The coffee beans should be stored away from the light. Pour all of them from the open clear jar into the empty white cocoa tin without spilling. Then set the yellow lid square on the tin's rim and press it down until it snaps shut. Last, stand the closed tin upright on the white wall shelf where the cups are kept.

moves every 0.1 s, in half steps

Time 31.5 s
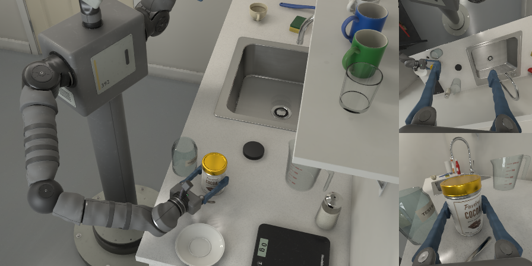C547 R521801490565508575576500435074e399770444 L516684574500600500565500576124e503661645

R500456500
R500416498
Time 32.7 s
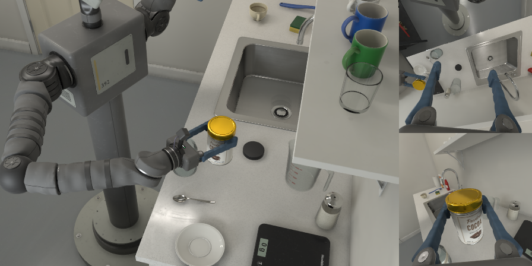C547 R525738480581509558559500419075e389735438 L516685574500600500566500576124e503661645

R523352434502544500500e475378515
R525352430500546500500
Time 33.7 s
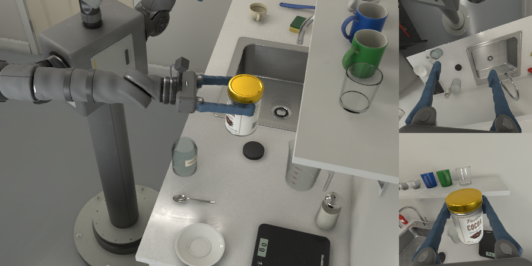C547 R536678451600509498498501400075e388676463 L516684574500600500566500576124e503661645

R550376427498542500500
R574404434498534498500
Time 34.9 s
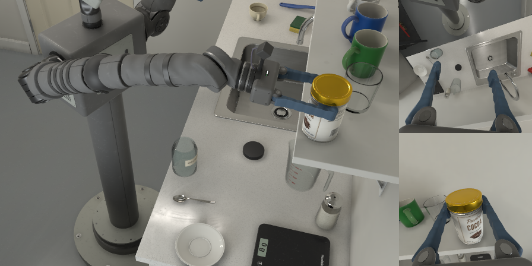C547 R576662430596508474474500403075e446691482 L516684574500600500566500576124e503661645

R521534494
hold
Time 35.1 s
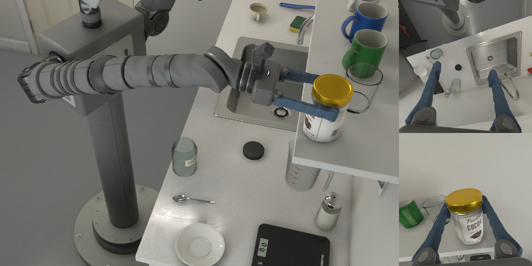C547 R577662430596508474474500404075e448693484 L515684574500600500566500576124e503661645

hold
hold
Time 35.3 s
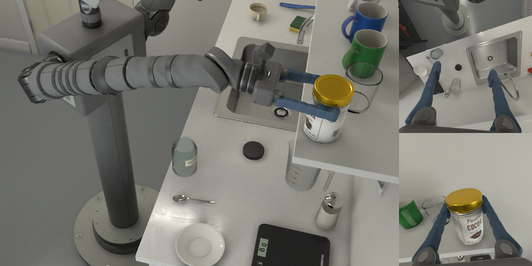C547 R577662430596507474474500404075e449694484 L515684574500600500566500576124e503661645

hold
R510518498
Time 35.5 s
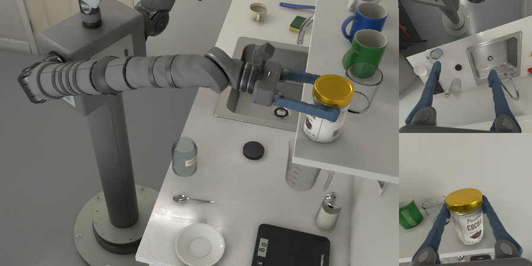C547 R577662430596507474474500404075e449694484 L515684574500600500566500576124e503661645

R502504500502498502527
R500502500
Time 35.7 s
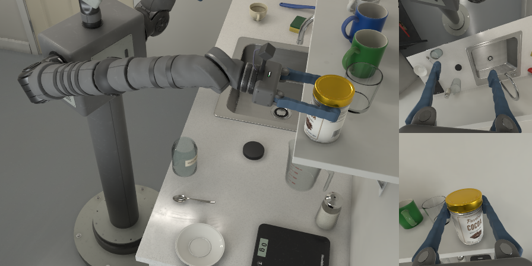C547 R577662430596508474474500403075e450695485 L516684574500600500565500576124e503661645

hold
hold
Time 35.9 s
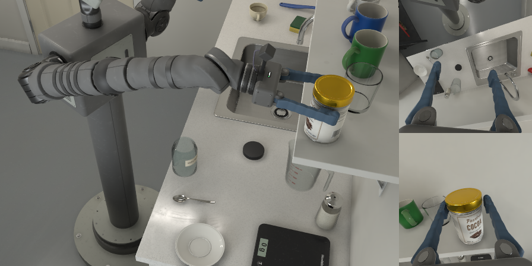C547 R577662430596508474474500403102e449694484 L516684574500600500565500576124e503661645

hold
R500500502
R498498500
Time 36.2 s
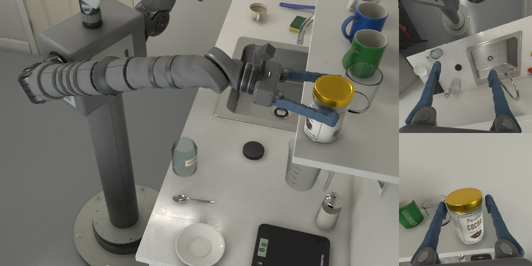C547 R577662430596508475474500403102e449694484 L516685574500600500565500576124e503661645

R486494503e460470475
R471492508e422444459
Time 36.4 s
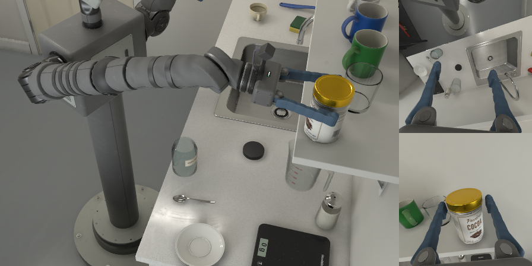C547 R577662430596509474474500403102e448693483 L516685574500600500566500576124e503661645

R444486515498500500500
R415484525
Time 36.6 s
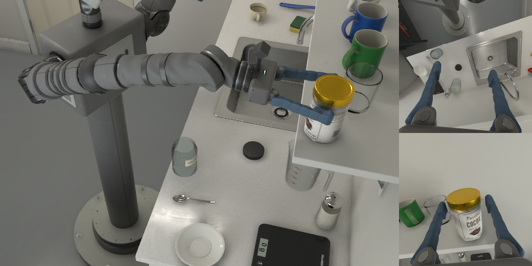C547 R573661431596508474474500403102e439687479 L516685574500600500566500576124e503661645

R394484532
R377484535
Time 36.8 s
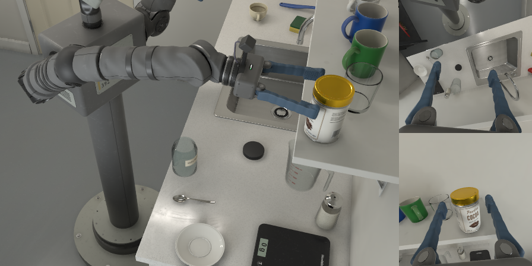C547 R565659433596508474474499404102e426678477 L516685574500600500565500576124e503661645

R377486535
R396488531
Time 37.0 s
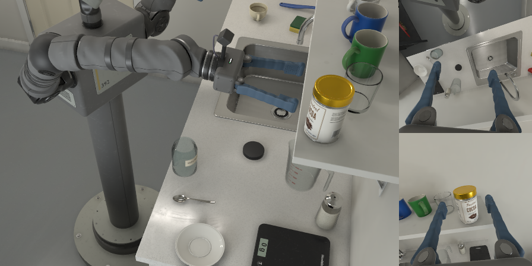C547 R554658436596507474474499404102e413670477 L516684574500600500566500576124e503661645

R427492523
R462498512
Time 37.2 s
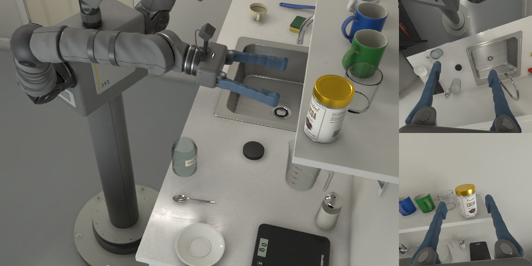C547 R546657438596508474474500403102e405666479 L516684574500600500566500576124e503661645

R485500505
hold
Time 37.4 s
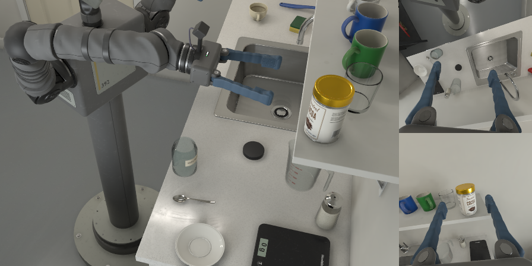C547 R545657438596508474474500403102e403665479 L516684574500600500565500576124e503661645

hold
hold
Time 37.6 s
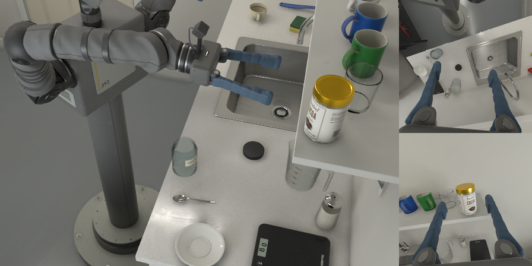C547 R544657439596508474474500403102e403665479 L516684574500600500565500576124e503661645

hold
hold
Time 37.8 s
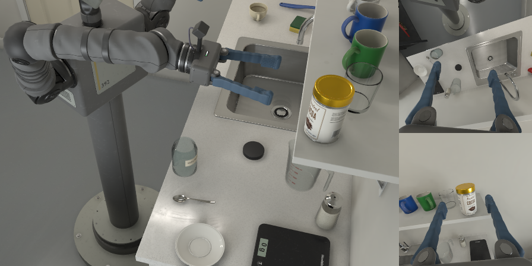C547 R545657438596509474474500403102e403665479 L516684574500600500566500576124e503661645

hold
hold
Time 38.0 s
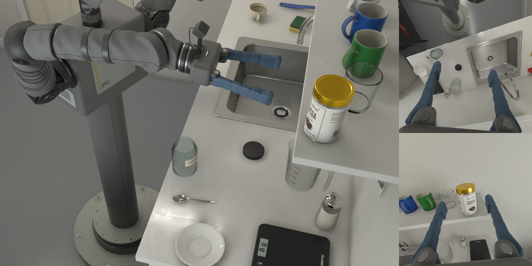C547 R545657439596509474474500403102e403665479 L516684574500600500566500576124e503661645

hold
hold
